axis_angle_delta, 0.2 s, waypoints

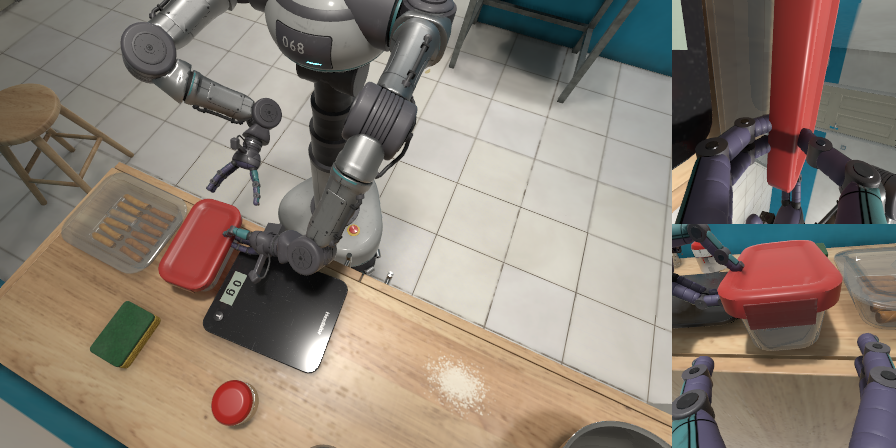R 355 -45 43, 95 12 -29, 12 -99 0, 83, tips 0 -50 96, 8 49 97, -8 49 97. L 442 13 61, 11 -93 -35, 5 -35 94, 11, tips 0 12 95, 8 -10 97, -8 -10 97. Camera 601 305 657, -40 -20 -89, -44 90 0

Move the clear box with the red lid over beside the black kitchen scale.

right position: 0.9 0.1 -0.2; index: 0.0 0.0 0.0; middle: 0.0 0.0 0.0
left position: 0.0 0.0 0.0; rotation: -0.61 -0.73 0.30 0.1; gripper: 0.0; thumb: 0.0 -3.3 -2.7; index: 0.0 3.1 -2.3; middle: 0.0 3.1 -2.4
